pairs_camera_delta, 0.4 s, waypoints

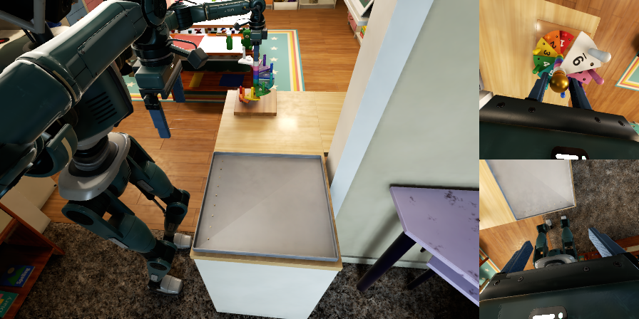R -142 -98 550, 4 68 74, -10 74 -67, 110. L 76 -466 1162, 4 68 73, 10 -73 67, 42. Base. Camera 801, -4 -68 -74

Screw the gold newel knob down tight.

L: position x=+0 y=-1 z=-1 grip=-42 | base forward=+0 left=+0 turn_left=+0.0
